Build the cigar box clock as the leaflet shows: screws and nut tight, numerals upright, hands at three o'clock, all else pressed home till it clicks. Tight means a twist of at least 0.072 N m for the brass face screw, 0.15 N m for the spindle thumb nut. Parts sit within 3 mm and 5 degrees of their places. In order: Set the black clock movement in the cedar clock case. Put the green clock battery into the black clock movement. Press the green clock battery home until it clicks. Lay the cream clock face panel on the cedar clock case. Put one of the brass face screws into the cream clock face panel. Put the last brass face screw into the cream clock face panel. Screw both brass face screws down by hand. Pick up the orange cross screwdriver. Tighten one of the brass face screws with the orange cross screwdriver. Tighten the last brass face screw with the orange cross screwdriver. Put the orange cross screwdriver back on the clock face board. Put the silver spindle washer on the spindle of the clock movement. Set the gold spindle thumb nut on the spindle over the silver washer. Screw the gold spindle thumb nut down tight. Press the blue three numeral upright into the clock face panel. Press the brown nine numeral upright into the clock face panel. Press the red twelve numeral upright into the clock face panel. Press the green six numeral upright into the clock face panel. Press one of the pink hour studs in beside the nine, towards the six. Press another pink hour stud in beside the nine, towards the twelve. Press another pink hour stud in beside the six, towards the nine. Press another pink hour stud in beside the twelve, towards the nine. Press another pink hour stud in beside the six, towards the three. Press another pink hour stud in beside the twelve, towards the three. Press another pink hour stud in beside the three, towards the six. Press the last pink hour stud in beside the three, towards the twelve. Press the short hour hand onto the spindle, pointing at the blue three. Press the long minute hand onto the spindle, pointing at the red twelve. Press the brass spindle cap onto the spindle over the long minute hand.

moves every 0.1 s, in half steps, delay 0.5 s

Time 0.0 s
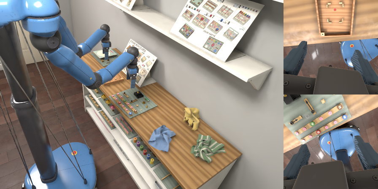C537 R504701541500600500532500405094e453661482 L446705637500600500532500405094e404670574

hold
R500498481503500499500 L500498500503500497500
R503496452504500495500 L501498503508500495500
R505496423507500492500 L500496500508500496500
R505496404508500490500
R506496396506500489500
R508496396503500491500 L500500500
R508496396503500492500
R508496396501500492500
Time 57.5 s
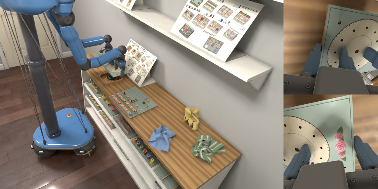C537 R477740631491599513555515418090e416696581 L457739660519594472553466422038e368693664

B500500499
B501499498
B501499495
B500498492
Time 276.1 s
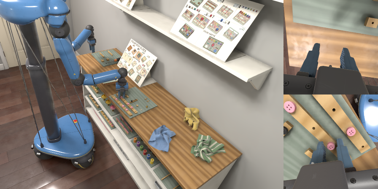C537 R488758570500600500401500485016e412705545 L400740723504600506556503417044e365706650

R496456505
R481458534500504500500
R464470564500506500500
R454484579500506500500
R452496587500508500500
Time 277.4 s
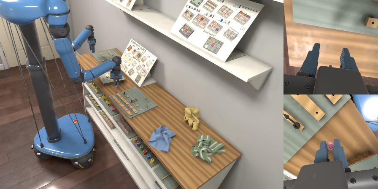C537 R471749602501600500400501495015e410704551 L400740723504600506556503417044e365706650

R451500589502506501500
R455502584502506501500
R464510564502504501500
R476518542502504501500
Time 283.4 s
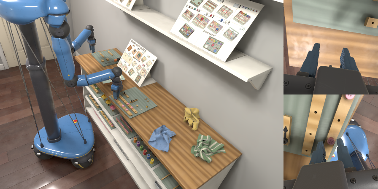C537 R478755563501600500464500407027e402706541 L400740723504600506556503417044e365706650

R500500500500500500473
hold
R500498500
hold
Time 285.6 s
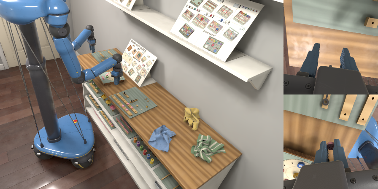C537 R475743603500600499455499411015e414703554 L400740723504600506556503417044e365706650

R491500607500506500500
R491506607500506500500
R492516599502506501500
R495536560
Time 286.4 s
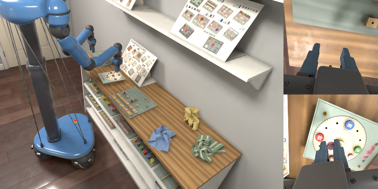C537 R470744647500600499448499415015e426689584 L400740723504600506556503417044e365706650

hold
R499508502
R499518502
R500518500
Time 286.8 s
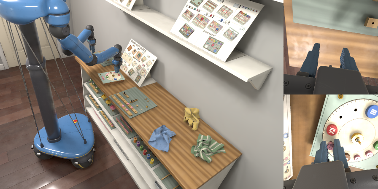C537 R470752653500600500447500415015e427687586 L400740723504600506556503417044e365705650

R500514500
R500510500
R500508500
R500500500
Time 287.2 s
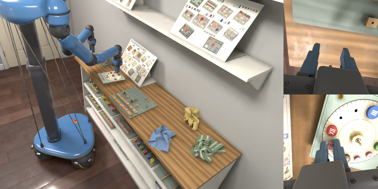C537 R470754653500600500447500415015e427687586 L400740723504600506556503417044e365706650

R498494499
R498492499
R500492500
hold
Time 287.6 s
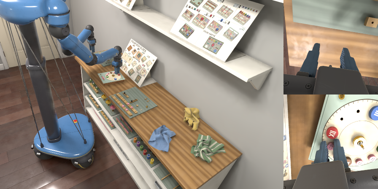C537 R470755653501600500447500415015e427687587 L399740723504600506556503417044e365705650

hold
hold
hold
R500502500
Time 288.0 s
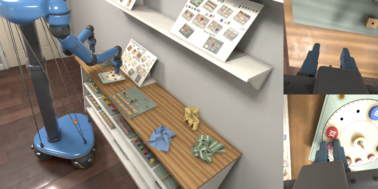C537 R470754653500600500447500415015e426687586 L400740723504600506556503417044e365706650

R498506499500500500514
R498502499500500500507
R498500499
hold
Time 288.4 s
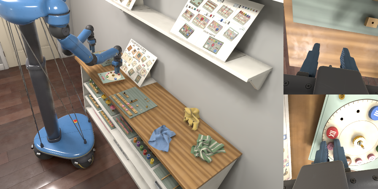C537 R470754653500600500447500415015e427687586 L400740723504600506556503417044e365706650

hold
hold
R501496496
R505482485
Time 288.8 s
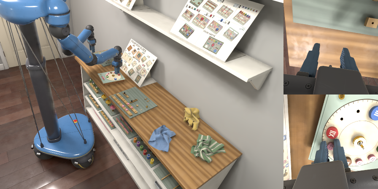C537 R470755653500600500447500415015e427687586 L400740723504600506556503417044e365705650

R510470467500498500504
R518478438500496500500
R528492410500496500500
R533500397500494500500
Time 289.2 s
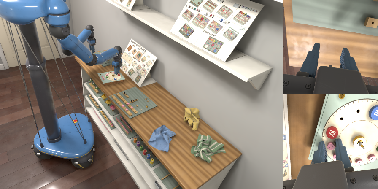C537 R470755653500600500447500415022e427687586 L400740723504600506556503417044e365706650

R534500395499494502500
R532500395497496501500
R533502397498496499500
R533502397498494499500
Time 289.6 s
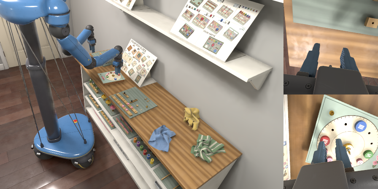C537 R474750640500600500449501414026e425693576 L400740723504600506556503417044e365706650

R533500397498494499500
R533500397500494500500
R532500399500496500500
R532500399498496499500
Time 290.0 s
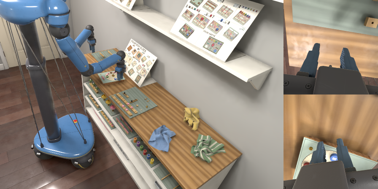C537 R482750617500600501452500412026e423699563 L400740723504600506556503417044e365706650

R531500396498494499500
R533500397498494499500
R532500399498496499500
R532500399498496499500
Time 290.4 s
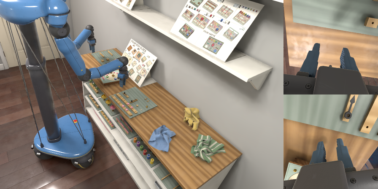C537 R489750594500600501456501410026e421702554 L400740723504600506556503417044e365706650

R532500401498494499500
R529502415
R522506434500496500500
R511504464
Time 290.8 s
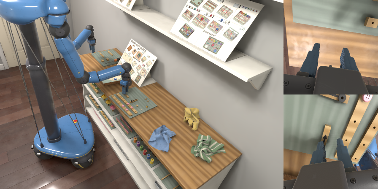C537 R497750569500600501460501408026e421702547 L400740723504600506556503417044e365706650

R503500491498500499500
hold
hold
hold
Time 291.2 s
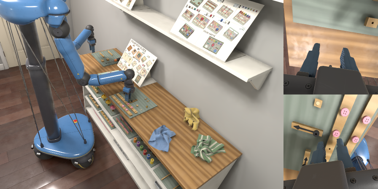C537 R502751553500600501463501407026e423702543 L400740723504600506556503417044e365706650

hold
R500516500
R500530500499500502500
R500530500
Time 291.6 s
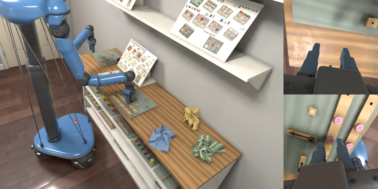C537 R503751551500600500463500407026e424702542 L400740723504600506556503417044e365706650

R502522501
R500512500
hold
hold
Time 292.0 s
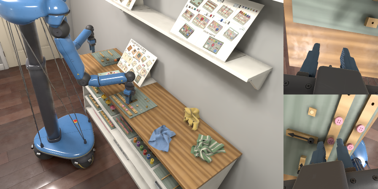C537 R503755551500600500463500407026e424702542 L400740723504600506556503417044e365706650

R500498500500500500474
hold
R500500500
hold
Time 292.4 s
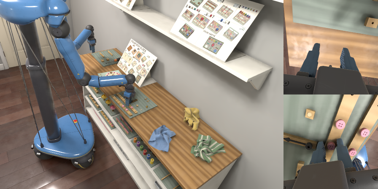C537 R503758551499600500463499407026e424702542 L400740723504600506556503417044e365706650

hold
hold
R500496500
R500476500
R496458505
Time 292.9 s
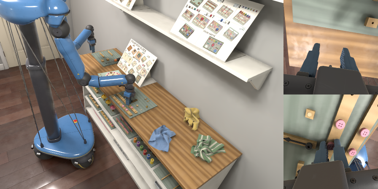C537 R503758551499600500463499407015e424702542 L400740723504600506556503417044e365705650

R480458531500504500500
R463468561500506500500
R453484577500506500500
R449496583502506501500
R447500583502506501500
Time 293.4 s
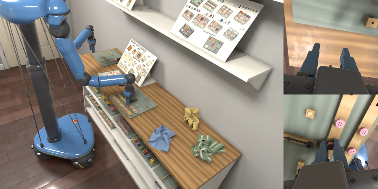C537 R503754551500600500463500407015e424702543 L400740723504600506556503417044e365705650

R449500583
R449502583502504501500
R448502585502506501500
R448500585500506500500
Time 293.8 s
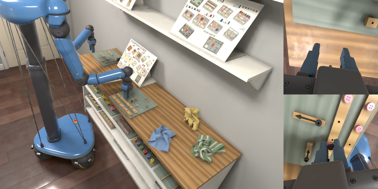C537 R493749568500600500458500409015e417703545 L399740723504600506556503417044e365706650

R448500585500506500500
R450500586502506501500
R450500584502506501500
R449500583502506501500
